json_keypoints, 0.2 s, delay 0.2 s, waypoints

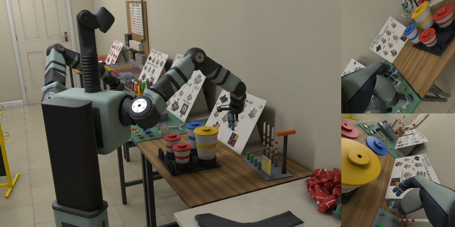R 525 -415 191, 2 -1 -100, 90 44 2, 22, tips 12 22 104, 20 57 105, 5 57 105, -8 34 55. L 534 140 228, 3 1 -100, -64 77 -1, 54, tips 13 -6 104, 18 -72 106, 3 -73 105, -10 -73 102. Base. Camera -1095 -905 813, 85 42 -31, 43 -90 -5
{"right": {"points": [522.0, -414.3, 310.5, 505.9, -424.2, 190.2, 543.6, -406.0, 190.9], "thumb": [12.3, 22.2, 103.9], "index": [19.9, 56.7, 105.2], "middle": [5.4, 56.8, 105.2], "ring": [-8.3, 34.0, 55.3]}, "left": {"points": [530.9, 139.1, 348.0, 510.2, 168.5, 227.7, 557.6, 111.8, 228.4], "thumb": [13.1, -6.0, 104.3], "index": [17.6, -72.3, 105.6], "middle": [3.1, -72.7, 105.4], "ring": [-10.5, -72.8, 102.3]}, "base": [0.0, 0.0, 0.000]}

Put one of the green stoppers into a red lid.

{"right": {"points": [561.6, -465.4, 242.0, 542.5, -469.3, 121.8, 584.1, -463.1, 122.3], "thumb": [12.4, 21.5, 104.3], "index": [19.8, 56.3, 105.1], "middle": [5.5, 56.4, 105.0], "ring": [-8.3, 33.5, 55.7]}, "left": {"points": [530.6, 139.7, 348.0, 509.9, 169.2, 227.7, 557.3, 112.4, 228.4], "thumb": [13.1, -5.9, 104.3], "index": [17.7, -72.6, 105.6], "middle": [3.1, -72.9, 105.3], "ring": [-10.4, -72.2, 102.3]}, "base": [0.0, -0.1, 0.001]}
